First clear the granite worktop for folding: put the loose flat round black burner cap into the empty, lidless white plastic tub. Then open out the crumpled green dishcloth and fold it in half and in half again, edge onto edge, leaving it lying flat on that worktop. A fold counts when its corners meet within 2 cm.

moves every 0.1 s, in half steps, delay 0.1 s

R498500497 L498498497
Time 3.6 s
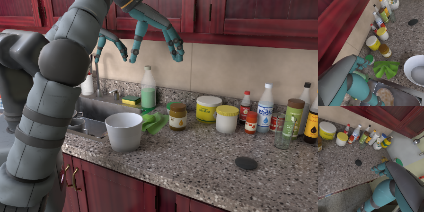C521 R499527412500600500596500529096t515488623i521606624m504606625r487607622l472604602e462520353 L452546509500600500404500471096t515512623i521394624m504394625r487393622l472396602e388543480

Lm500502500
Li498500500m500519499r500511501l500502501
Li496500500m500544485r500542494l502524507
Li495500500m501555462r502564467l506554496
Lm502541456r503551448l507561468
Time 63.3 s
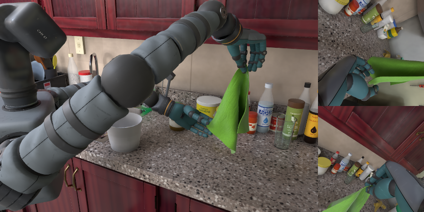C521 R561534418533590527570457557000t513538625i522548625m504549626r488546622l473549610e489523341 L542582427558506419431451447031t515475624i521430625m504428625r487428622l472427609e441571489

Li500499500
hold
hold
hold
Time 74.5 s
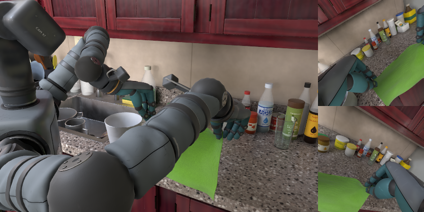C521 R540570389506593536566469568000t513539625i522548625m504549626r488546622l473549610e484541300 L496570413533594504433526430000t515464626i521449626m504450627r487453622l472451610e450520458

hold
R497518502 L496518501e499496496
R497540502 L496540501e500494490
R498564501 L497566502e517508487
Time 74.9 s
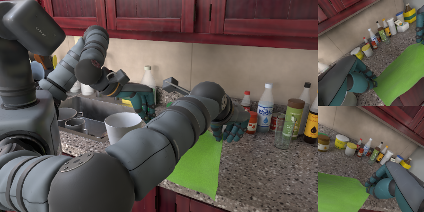C521 R540574389506593536566469569000t513539625i522548625m504549626r488546622l473549610e485542299 L496574413533594504433526430000t515464626i521449626m504450627r487453622l472451610e450519457

R498584501 L498584504e535524486
R497598502 L500598503
R497602502e516540501 L497602502
R498604504e519544505 L495604504e556560477
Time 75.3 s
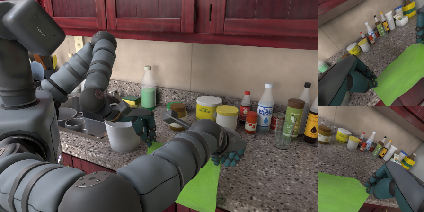C521 R541598389506593536566469568000t513539625i522548625m504549626r488546622l473549610e487549299 L496598413533594504433526430000t515464626i521449626m504450627r487453622l472451610e460526452

R501600507502500499500e522538516 L499600508502498499500e554568478
R510584523504500495500 L508584524505494496500
R518566539507500492500 L518566539509490493500
R522548551508500491500 L524548550513488490500e521554511
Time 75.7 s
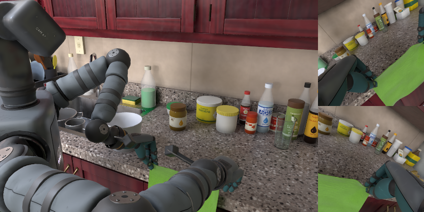C521 R543614394508592539565465568000t513539625i522548625m504549626r488546622l473549610e493557303 L498614418535593509437530428000t515464626i521449626m504450627r487453622l472451610e469539449

R526532556508500491500 L526534553511488489500e513560530
R528522559508502491500 L525524559510490490500e501554547
R529516564505502491500 L528518565508492494500e489536551
R530510568504502492500 L530510568e476508551
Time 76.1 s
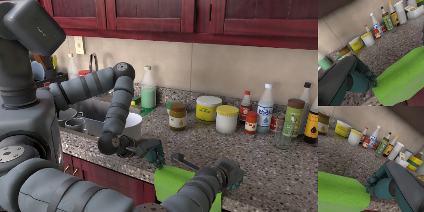C521 R551620409514589544563457565000t513539625i522548625m504549626r488546622l473549610e499570313 L506621433540590519445540427000t515464626i521449626m504451627r487453622l472451610e470550457

R530504571502502493500 L531504569e467500559
R530502571504504495500 L531502572e460512566
R531502572504504495500 L531502572e456526570
R532502571501504494500 L531502572e453532564
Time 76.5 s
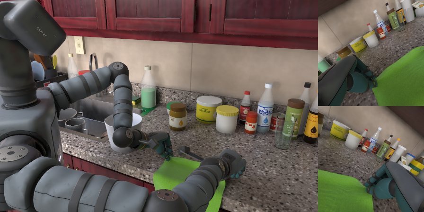C521 R559621425518587546563454563000t513539625i522548625m504549626r488546622l473549610e503574329 L514622449540590519445540426000t515464626i521449626m504451626r487453622l472451610e461553472

R531502569501504494500 L531502572e451532558
R530504568504502495500 L531502569e452534552
R529504566504502495500 L530502568e458532540
R525500554501504494500 L524500557e470520526
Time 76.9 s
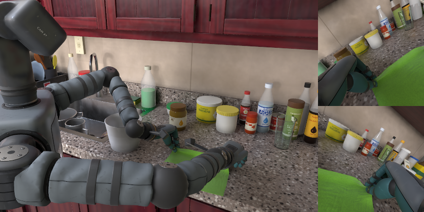C521 R565623439521586547562452562000t513539625i522548625m504549626r488546622l473549610e503573350 L520622463540590519445540427000t515464626i521449626m504451626r487453622l472451610e450559483

R518496536501504494500 L518500539e483508513
R509492515 L509498518
hold
R497498492
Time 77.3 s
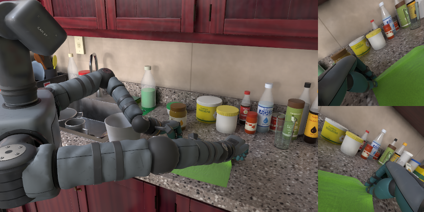C521 R568622445523585547562450561000t513539625i522548625m504549626r488546622l473549610e501569361 L523622469540590519445540427000t515464626i521449626m504451626r487453622l472451610e448560485

hold
hold
hold
hold
hold
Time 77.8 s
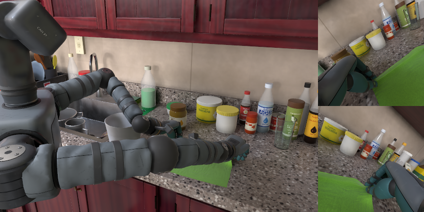C521 R569622445523585547562450560000t513539625i522548625m504549626r488546622l473549610e501569362 L523622469540590519445540427000t515464626i521449626m504451626r487453622l472451610e448560485

L499500496
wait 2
L498498497
hold
L498496497502500499500
R492486493503498498500 L496484495505500496500
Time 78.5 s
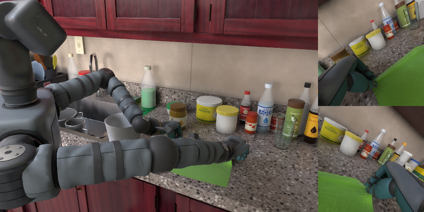C521 R569622445523585546562450560000t513539625i522548625m504549626r488546622l473549610e501569362 L523623469540590519445540427000t515464626i521449626m504451626r487453622l472451610e448560485

R492470493508492497500 L494468489511500494500
R487460480512488496500e510490464 L487456477515498491500e508496497
R480454465514486495500e516498432 L479452463517498489500e526484478
R472462448514488495500e515506412 L474462447517498489500
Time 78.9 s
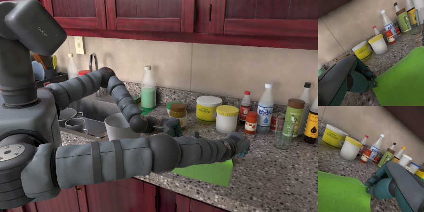C521 R568616443522582553557445561000t513539625i522548625m504549626r488546622l473549610e503567352 L521615466545585527448549430000t515464626i521449626m504451626r487453622l472451610e450558483

R467476437512488496500 L469476438515498491500
R463494433512490496500 L465492436514500492500
R460504435510490497500 L464506434512500493500e556510441
R462516438508492497500 L467518435509500495500e569470406
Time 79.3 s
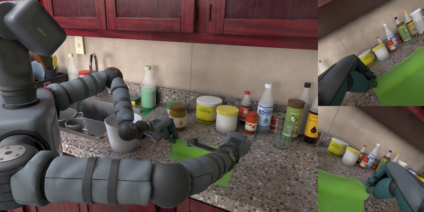C521 R562611430520576562550438560000t513539625i522548625m504549626r488546622l473549610e504571331 L515611453551578536453560436000t515464626i521449626m504451626r487453622l472451610e461559473

R465524441508492497500 L469524438509498495500e571444374
R470528448506492498500 L472524451509498495500e555458371
R475528458504494499500 L478524462506498495500e535482399
R482518476 L484518477e519496440
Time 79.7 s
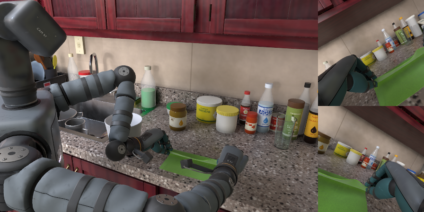C521 R555616418519572567545433560000t513539625i522548625m504549626r488546622l473549610e501576320 L509616441553573542455567440000t515464626i521449626m504451626r487453622l472451610e473551448

R489508493 Le506500475
L496502501
R497500502500500500500
hold
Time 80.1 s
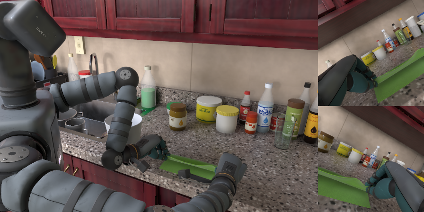C521 R554618416518572567545433560000t513539625i522548625m504549626r488546622l473549610e500576319 L508618439554573543456567440000t515464626i521449626m504451626r487453622l472451610e474550444

hold
R492504493 L494504492500504503500
R489510489 L489510486498508504500
R488512484 L485514481498510504500
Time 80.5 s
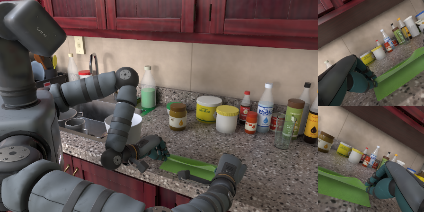C521 R553619415518572567545433559000t513539625i522548625m504549626r488546622l473549610e500577318 L507619437553574541453566441000t515464626i521449626m504451626r487453622l472451610e475551444

R487512483 L484516479499510506500
R489514483 L485514481499508506500
R490512487 L488510484498508504500
R492506493 L493506491
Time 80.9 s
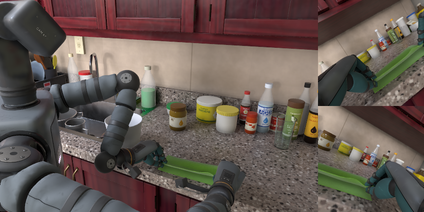C521 R552622411518572567545433559000t513539625i522548625m504549626r488546622l473549610e498579315 L505622432553576536447564444000t515464626i521449626m504451626r487453622l472451610e475553442

L496502498498502501500
hold
hold
L496500501
Rr500501500 Lm500504498
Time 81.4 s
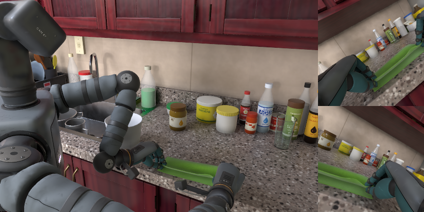C521 R551622411518572567545433559000t513539625i522548625m504549626r488546622l473549610e498579314 L504622432553577535446563444000t515464626i521449626m504451626r487453622l472451610e475553442

R498496504t503506498i499500500m500499499r499504500l499504500 L500496503t500490497i500502499m500501499r500497500l500497500e498504514
R501492507t502505499i499501500m500500499r500504500l499505500 L502494506t500492498i500501500m500499499r500496500l500496500e496502518
R502490509t502498499i500510501m500508499r500510500l500509500 L503492510t500500498i500494500m500491500r500490500l500491500e495498519
R502492506t502503499i500504500m501502499r500504500l500504500 L503492508t500494498i500498500m500498499r500496500l500496500e495498516
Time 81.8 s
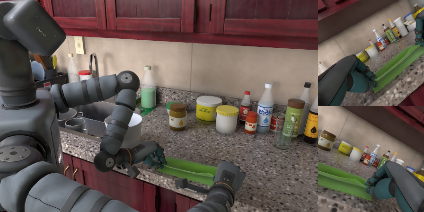C521 R552621412518572567545433559000t513538625i521551626m503552626r488551622l472554610e499578315 L505621433553577535446563444001t515463626i521448626m504448626r487448622l472447609e475553445

R502492506t503497499i500511500m501507499r500507500l500506500 L502492506t500500498i500493499m501494499r500493500l500494500e495500514
R498492504t501491500i500512500m500510500r500508500l500508500 L502492503t500507499i500488500m501491499r500492500l500492500e497496515
R491492492t500486500i500514500m500514500r500510499l500513500 L497494492498506501500t500515499i500484499m500489499r501490499l500487500e497496510
R483492475t500498500i500500499m500501500r500502500l500503500 L488496479495512504500t500503500i500499500m500499500r500498500l500498500e497500510
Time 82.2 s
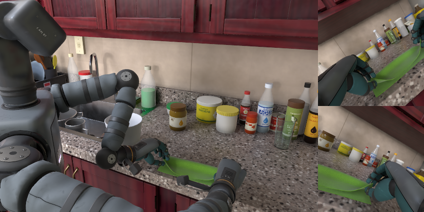C521 R552620411518572567545433559017t515531624i521564626m504563625r487561621l472564610e499577315 L506620433553578534444562445016t515468624i521436625m504438625r487438621l472436610e474553448

R479490460t500497500i500501500m500502500r500504500l500504500 L484494469495516506500t500503501i500499500m500498501r500496500l501496500e496502518
R482484454497502500500t500498500i500501500m500502500r500504500l500503500 L487488464495518509500t500503500i500499500m500495500r500494500l501495500e493500521
R494472449494506502500t500493500i500507500m500507500r500508500l500507500 L505474464491520515500t500510500i500490500m500489500r500490500l501490500e482482539
R506462449492508503500t500498500i500502500m500502500r500502500l500502500 L521460466489522521500t500501500i500499500m500498500r500499500l500499500e470458549
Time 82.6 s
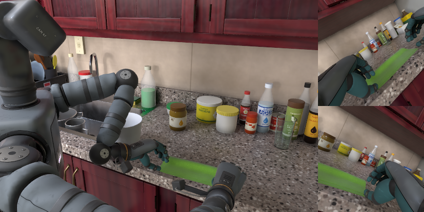C521 R550616401519573565546435560024t515527624i521566625m504567625r487567621l472569610e494573306 L505617425551583523433555450027t515474624i521432625m504432625r488432621l473430610e472552453

R513458452490508503500t500495500i500505500m500504500r500505500l500505500 L529454472490524526500t500504500i500497500m500497500r500497500l500497500
R515458451490510503500t500498500i500502500m500502500r500502500l500502500 L530456479492526526500i500498500m500498500r500497500l500497500
R515456451490510503500t500495500i500504500m500505500r500505500l500504499 L528466491494530522500t500509500i500491500m500491500r500490500l500490499
R515456451490508503500t500498500i500502500m500502500r500502500 L528480501498532520500t500502500i500498500m500498500r500498500l500498499
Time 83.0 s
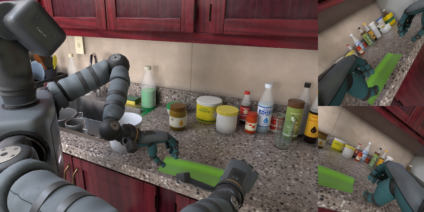C521 R554607389522578558552440561032t515523624i521570625m504571625r487571622l472573609e491560300 L511609419537593509415537463036t515478624i521428626m504428625r487427622l473425610e463541463

R514458453490508503500t500496500i500503500m500503500r500503500l500503500 L529492511501534514500t500505500i500495500m500495500r500495500l500495500
R514460456490510503500t500498500 L528500516503536513500t500502500i500499500m500499500r500499500l500499500e462494542
R512466463492508503500t500497500i500502500m500502500r500502500l501502500 L528502519504536515500t500508500i500493500m500492500r500493500l500493500e466494534
R508474471494504502500 L528502519504534515500t500502500i500499500m500498500r500499500l500499500e472496526
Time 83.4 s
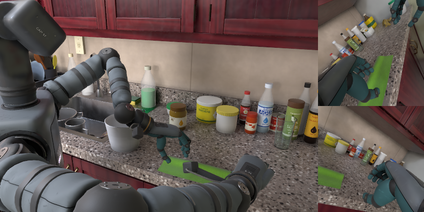C521 R558598378523583551558446561039t515520624i521574625m504574625r487574622l472576609e487547299 L519608423525597502404525490049t515485624i521422626m504421625r487421622l472419609e454539473

R503486485496502501500t500499500r500501500 L528504519501534514500t500506500i500494500m500494500r500494500l500494500e479498519
L529504518501534514500t500502500i500498500m500499500r500498500l500498500e487506515
L531502517503536513500t500507500i500493500m500493500r500493500l500493500e496514511
L529504515503536513500t500502500i500498500m500499500r500499500l500499500e503520508
